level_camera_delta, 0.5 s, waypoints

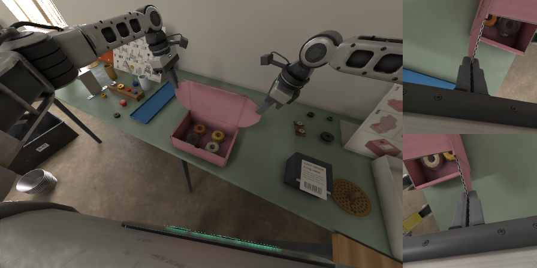R 202 331 344, -24 96 13, 52 2 86, 2. L -103 330 488, 25 96 -10, -32 -1 -95, 2. Base. Head 9 54. Camera 534, 0 81 59, 100 0 0

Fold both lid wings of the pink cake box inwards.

R484500481502542499498 L496500476503458498499 B500500500
